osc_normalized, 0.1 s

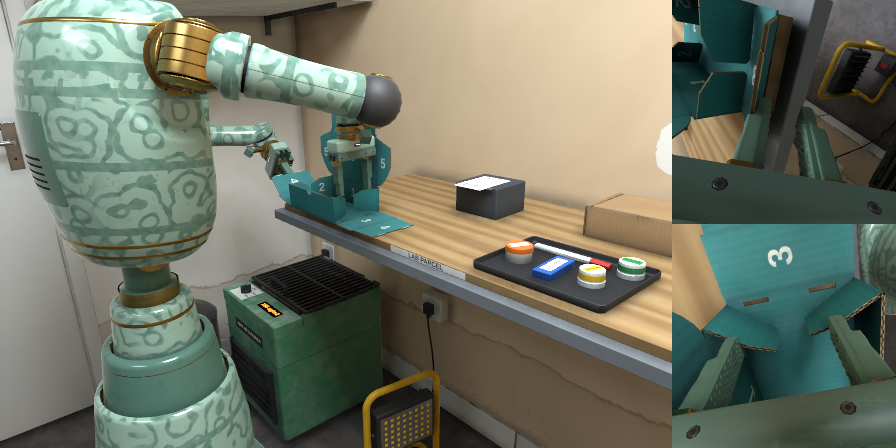R 474 -155 91, 0 -2 -100, -99 11 -1, 72. L 506 150 50, -11 -80 -59, 7 59 -81, 22. Base. Camera -337 -1040 396, 61 73 -31, 75 -66 -5

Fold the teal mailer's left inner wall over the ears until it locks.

[0.000, 0.000, 0.000, 0.000, 0.000, 0.000, -0.32, -0.008, -0.074, 0.030, -0.027, 0.002, -0.010, 0.10, 0.000, 0.000, 0.000]
